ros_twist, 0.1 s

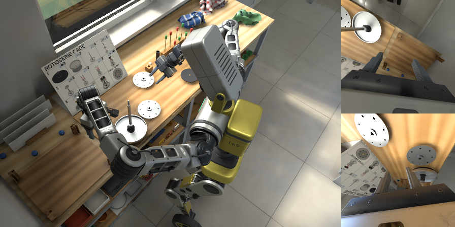R 430 -200 169, 47 37 -81, -88 32 -36, 44. L 456 266 305, 0 0 -100, 0 100 0, 80. Base. Camera -8 722 1276, 19 -55 -81, -91 -42 7

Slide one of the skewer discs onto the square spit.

right_twist: {linear: {x: 0.138, y: -0.167, z: -0.072}, angular: {x: 0.84, y: 0.16, z: -0.94}}
right_gripper: {position: 0.044}
left_twist: {linear: {x: 0.000, y: 0.000, z: 0.000}, angular: {x: 0.00, y: 0.00, z: 0.00}}
left_gripper: {position: 0.080}
cmd_vel: {linear: {x: 0.000, y: 0.000}, angular: {z: 0.00}}
